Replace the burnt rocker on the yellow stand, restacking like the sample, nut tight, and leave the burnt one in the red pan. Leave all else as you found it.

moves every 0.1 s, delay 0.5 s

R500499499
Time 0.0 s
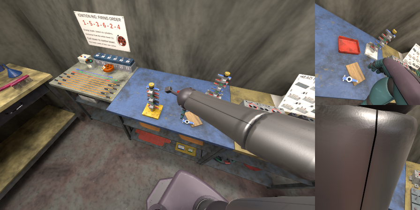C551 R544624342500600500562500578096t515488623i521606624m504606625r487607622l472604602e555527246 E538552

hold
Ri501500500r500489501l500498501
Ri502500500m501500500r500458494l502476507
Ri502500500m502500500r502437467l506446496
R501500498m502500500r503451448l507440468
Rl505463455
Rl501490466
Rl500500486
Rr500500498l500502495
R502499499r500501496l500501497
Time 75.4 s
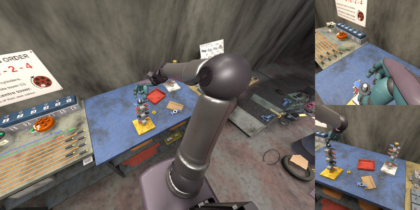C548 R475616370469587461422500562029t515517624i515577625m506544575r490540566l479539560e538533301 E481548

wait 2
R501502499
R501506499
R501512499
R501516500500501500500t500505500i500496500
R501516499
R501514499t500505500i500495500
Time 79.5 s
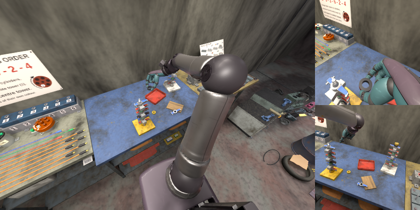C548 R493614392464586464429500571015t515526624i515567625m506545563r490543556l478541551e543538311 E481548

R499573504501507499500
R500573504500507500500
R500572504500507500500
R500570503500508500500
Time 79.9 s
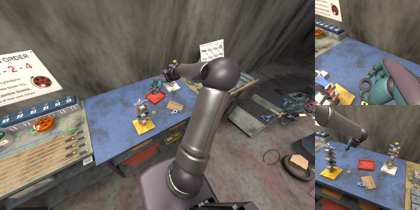C548 R496633397461586467436500577015t515526624i515567625m506545563r490543556l478541551e547544320 E481548

R499567501501507500500
R500563500501507500500
R500551499501506500500
R501538499t501518495
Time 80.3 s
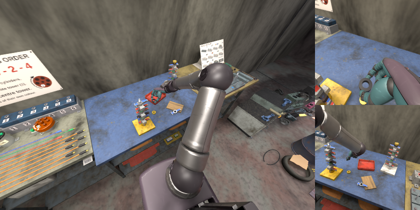C548 R496657399459586471442500582015t515526624i515567625m506545563r490543556l478541551e552555330 E481548

R500521499
R500510499
hold
hold
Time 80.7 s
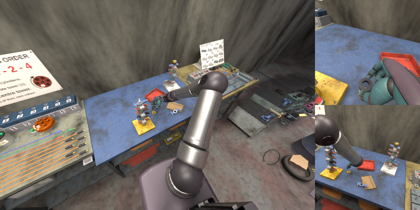C548 R495678400457586474449500586015t515526624i515567625m506545563r490543556l478541551e559568338 E481548

hold
R500501499
R499503499
R499506499
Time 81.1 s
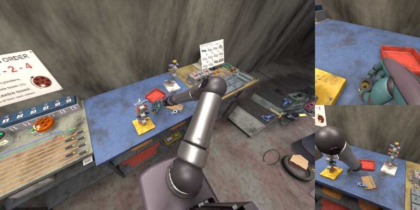C548 R495683400456586475450500587015t515526624i515567625m506545563r490543556l478541551e561573340 E481548

R499509499
R499509499
R500507499t500513497i502488497
R500504499t500504499i501496499
R500502499t500499500i500501500
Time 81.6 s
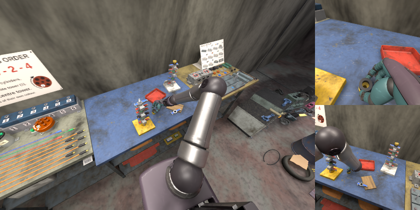C548 R495684400456586475450500587015t515526624i515567625m506545563r490543556l478541551e561574341 E481548

Rt501497500i500503500
Rt501495500i500504500
Rt500496500
Rt500497500i500503500m500499503r500498502l500499501
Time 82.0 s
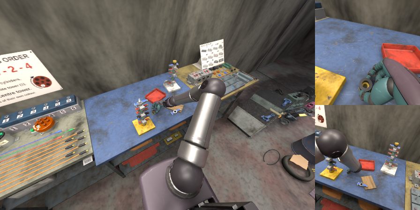C548 R495687400456586475450500587016t515526624i515568625m506545563r490543556l478541551e562576341 E481548

Rt500498500m500499507r500499504l500499503
Ri500502500m500498507r500497504l501497504
R500496499m500500506r500499506l501499505
R500491499m500500504e493491498
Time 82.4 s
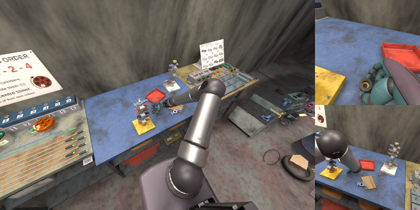C548 R495687400456587475450500587022t515521624i515572625m506545563r490543556l478541551e562576342 E481548

R500479498m500501503r500500504l500500503
R499466498
R499452496500498500500t500499500i500501500m500500501r500500502l500500502
R497441494500494500500m500500501
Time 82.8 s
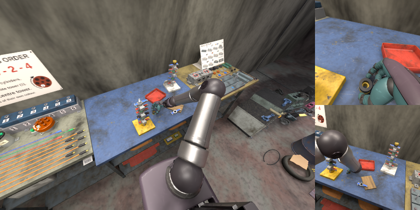C548 R495687400456587475450500587024t515520624i515574625m506543571r490540561l479539555e562576342 E481548

R495434490500490500500
R494430488500487500500
R494428487500486500500
R493427486500486500500
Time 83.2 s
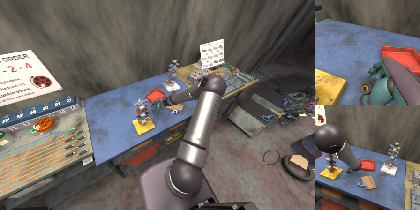C548 R495678400456587475450500587025t515519624i515575625m506544574r490540565l479539559e559568338 E481548

R493427486499485500500
R493427485499485500500
R492431484499486500500
R489438480500488500500
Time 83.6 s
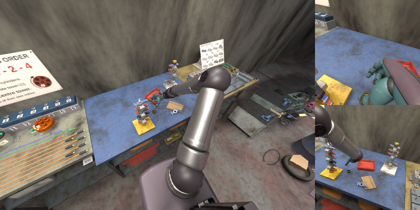C548 R494660397459587471442499581026t515519624i515576625m506544574r490541566l479539559e554557332 E481548

R484451474500490500500
R478465468500492500500
R472479461
R468490456
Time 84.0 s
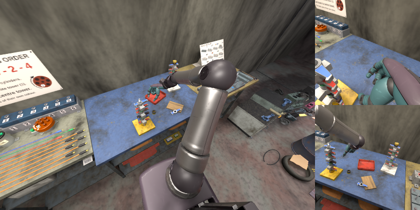C548 R491633392465587464428500569026t515519624i515576625m506544574r490541566l479539559e547544320 E481548

R469496457
R474499464
R483500476
R491500487
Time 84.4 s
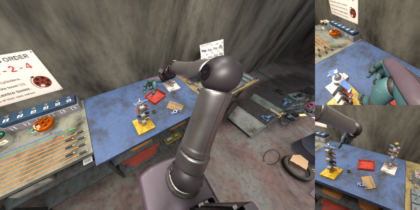C548 R485620383469587461422500562026t515519624i515576625m506544574r490541566l479539559e543538311 E481548

hold
hold
hold
R501502499
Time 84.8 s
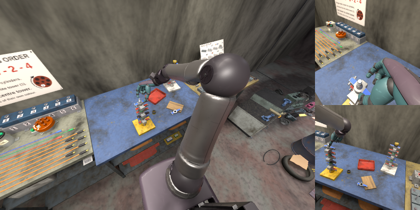C548 R477619372469587461421500562026t515519624i515576625m506544574r490541566l479539559e540534305 E481548

R501505499
R501512499
R500516499t500504500i500496500
R500516499
R500513499t500504500
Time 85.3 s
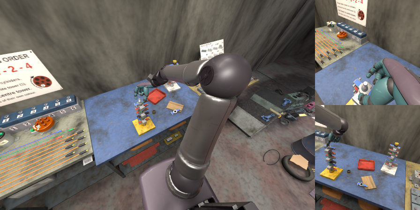C548 R475619370469587461421500562026t515519624i515576625m506544574r490541566l479539559e539533303 E481548

R501508499t500503500i500496500
Rt500503500
R501501499t500503500i500496500
Rt500503500i500496500
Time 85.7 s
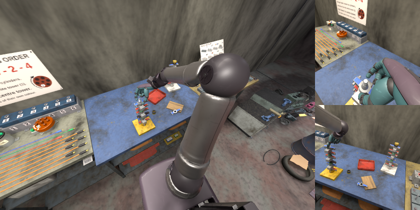C548 R475624370469587461421500562022t515521624i515573625m506544574r490541566l479539559e540534305 E481548

Rt500503500
Rt500503500i500496500
R501496499t500506499i501494499m500500499
R501491499t501514496i502486496m500500497r500500497l501500497
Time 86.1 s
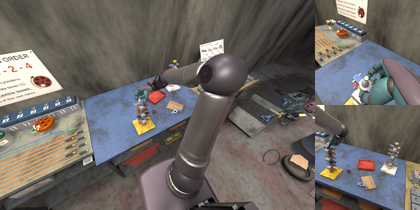C548 R475626370469587461421500562017t515525624i515569625m506544574r490541566l479539559e540535306 E481548

R501481499t502521493i503479493
R500468499m500500497r500500497
R501457500t502521494i503478493m500500497r500500497l501500498
R501452501m500500497l500500498
R505456509m500500497r500500497l500500498
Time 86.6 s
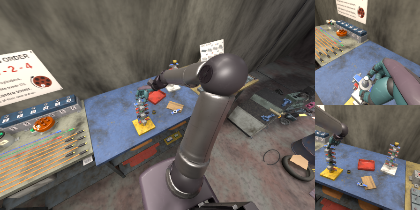C548 R475625370469587461421500562013t515527624i516566625m506544573r490541565l479539559e540535306 E481548

R510467522499501500500t502521493m500500497r500500497l500500498
R517480537499503500500
R522493550499504500500m500500497r499501498l500501498
R525502557500505500500
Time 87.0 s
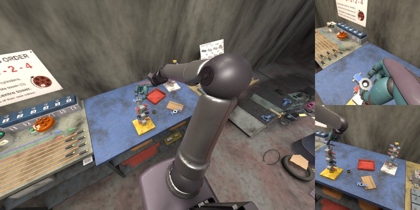C548 R475614371469587461421500562012t516528624i515566625m507544569r490540561l479539555e538532300 E481548

R525508558500505500500
R522515554501505500500m500501498r500501499l500501499
R517522547501505500500
R511532538501506500500
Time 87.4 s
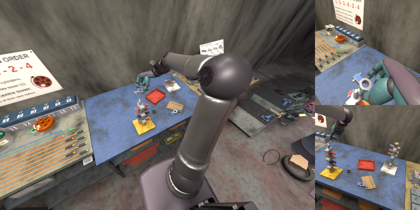C548 R478606378469587461422500563012t516528624i515566625m507544566r491540558l479539553e539533302 E481548

R504541529500506500500r500501499l500501499
R498550520500506500500
R493557513500505500500
R489563507501505500500
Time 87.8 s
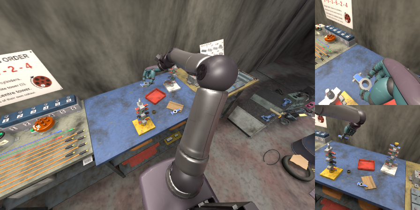C548 R486609398466587463426500567012t516528624i515566625m507545563r490542557l478541552e542542318 E481548

R487566504501505500500
R486567503501505500500
R486567503500506500500
R487567503500506500500e498531527
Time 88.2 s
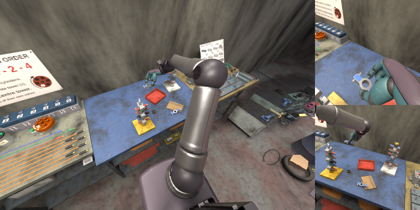C548 R487624407464586465431501572013t516528624i515566625m507545563r490542556l478542551e543549327 E481548

R487567503500506500500
R489566502501505500500
R491564501501505500500
R494561500501505500500
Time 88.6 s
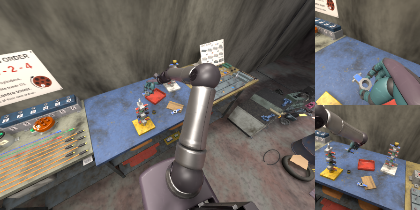C548 R482646409462586467434500576013t516528624i515566625m507545563r490543556l478542551e544557335 E481548

R497558500501505500500
R499550499
R500539499500502500500
R501527499
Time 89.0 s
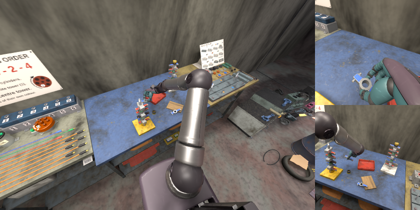C548 R478668410460586469439500579013t516528624i515566625m507545563r490543556l478542551e544568343 E481548

R500516499500501500500
R500508499t501511497i502489497
R500503499t500499500i500499500
R500501499t500498500i500502500
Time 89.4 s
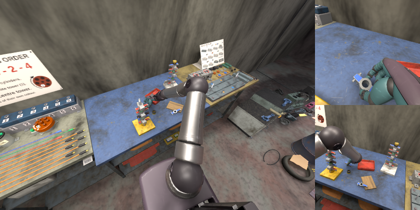C548 R477685410459586471442500582013t516528624i515566625m507545563r490543556l478542551e547580349 E481548

Rt500496500i500504500
Rt500494500i500507500m500499503r500499502l500499501
Rm500499507r500497503l501497503
Rt500497500i500503500m500498507r500498506l500499504
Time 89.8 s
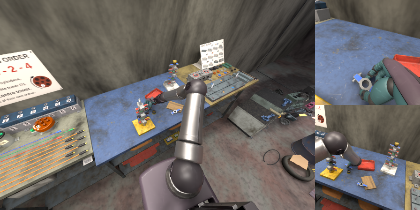C548 R477690410459586471443500582013t516527624i516566625m507545563r490543556l478542551e548584350 E481548

Rm500500506r500499504l500499503
Rm500500505r500500503l501499505
R501494499r500500502
R501487499r500500502l501500504
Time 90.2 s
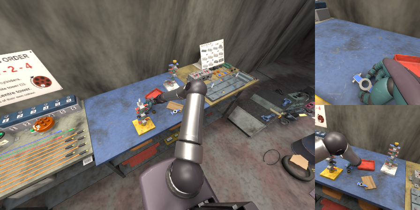C548 R477690410459586471443500582023t515521624i515573626m507544566r490541558l478541552e548584350 E481548

R501474499r500500502l500500502
R502463497t500494500i500506500r500500502
R505452491t500482500i500518500r500500502
R510446484
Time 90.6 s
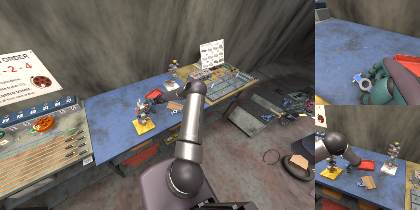C548 R477690410459586471443500582024t515520624i515574626m507543573r490540563l479539558e548584350 E481548

R515442477
R519440473500501500500e504447462
R520440470e503447457
R521440469
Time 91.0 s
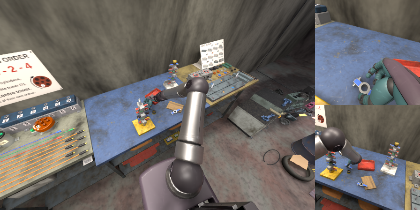C548 R478680410459586472443500582034t515513624i515581626m507543574r490540565l479539560e547576346 E481548

R521440469
R521440469500500500500
R520441468
R519443468499501500500
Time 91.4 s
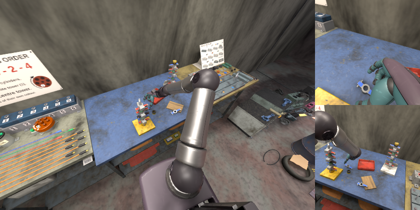C548 R483661402458587472444500583050t515502624i515591626m507543574r490540566l479539560e549559335 E481548

R511449468
R502457468
R488469467
R477480466
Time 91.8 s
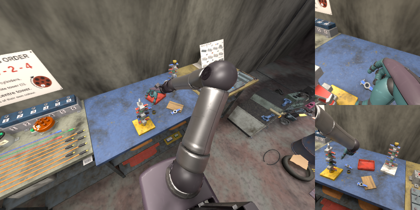C548 R490642393458587473445499583051t515502624i515591626m507543574r490540566l479539560e549544319 E481548

R466490465
R460496466500500500500
R464499472
R473500479
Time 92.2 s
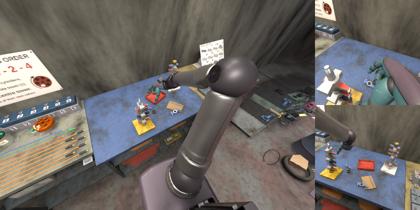C548 R491627383458587473445500584051t515502624i515591626m507543574r490540566l479539560e545535303 E481548

R484500487
hold
hold
hold
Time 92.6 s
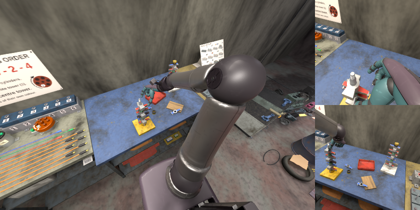C548 R480625372458587473445500584051t515502624i515591626m507543574r490540566l479539560e540531296 E481548

hold
R501502499
R501505499
R501511499
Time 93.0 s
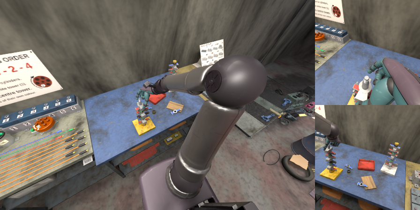C548 R476625369458587473445500584051t515502624i515591626m507543574r490540566l479539560e539530294 E481548

R501516500t500506500i500496500
R501516500
R501514499t500506500i500496500
R501508499t500506500i500496500
Ri500496500
R501501499t500500501i499500500
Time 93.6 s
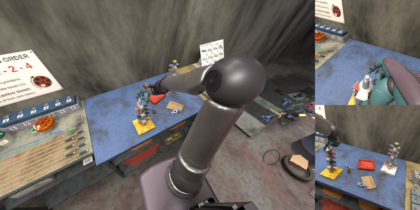C548 R476627369458587473445500584050t515502624i515591626m507543574r490540566l479539560e540531296 E481548

Rt500509500i500491500m500500499r500500499l500500499
Rt500519498i501482499m500500497r500500497l501500497
Rt501526496i502475497
R501497499m500500497r500500497l501501497
